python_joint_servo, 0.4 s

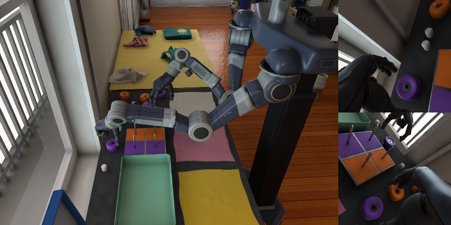R joints -64 42 73 116 -17 -97 -48, 451 -110 123, 0 0 -100, 90 43 0, 77, tips 15 0 124, 24 93 126, 6 93 125, -10 40 66, -22 39 60. L joints -2 57 -2 41 27 -72 -46, 683 88 70, 0 0 -100, -68 74 0, 77, tips 15 0 124, 24 -93 126, 6 -93 125, -10 -40 66, -21 -39 59. Torso joints 555. Base. Camera 484 958 848, -5 -80 -60, -100 6 0
right.servo_j([-1.125, 0.735, 1.279, 2.029, -0.298, -1.697, -0.832])
right.gripper.move(0.077)
right.move_thumb(0.015, 0.000, 0.124)
right.move_index(0.024, 0.093, 0.126)
right.move_middle(0.006, 0.093, 0.125)
right.move_ring(-0.010, 0.040, 0.066)
right.move_little(-0.022, 0.039, 0.060)
left.servo_j([-0.044, 1.000, -0.027, 0.713, 0.480, -1.251, -0.809])
left.gripper.move(0.077)
left.move_thumb(0.015, 0.000, 0.124)
left.move_index(0.024, -0.093, 0.126)
left.move_middle(0.006, -0.093, 0.125)
left.move_ring(-0.010, -0.040, 0.066)
left.move_little(-0.021, -0.039, 0.059)
torso.move(0.555)
base.move(0.000, 0.000, 0.000)

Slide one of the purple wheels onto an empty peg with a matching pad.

right.gripper.move(0.078)
right.move_index(0.024, 0.092, 0.126)
right.move_ring(-0.010, 0.041, 0.065)
right.move_little(-0.021, 0.039, 0.060)
left.servo_j([-0.072, 0.987, -0.030, 0.691, 0.464, -1.193, -0.775])
left.gripper.move(0.078)
left.move_index(0.024, -0.092, 0.126)
left.move_ring(-0.010, -0.041, 0.066)
